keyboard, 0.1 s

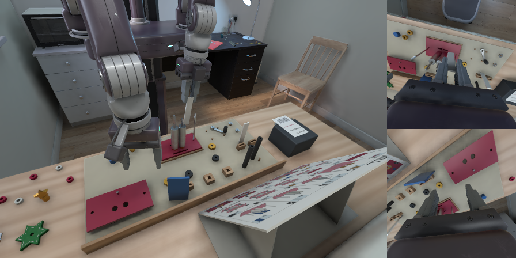R -107 354 281, 0 100 0, -100 0 -9, 66. L 1 305 514, -10 99 -5, 89 12 44, 21. Base. Camera 497, 3 65 76, 100 -5 0

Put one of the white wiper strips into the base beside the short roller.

L> a4 f15 s6 x21
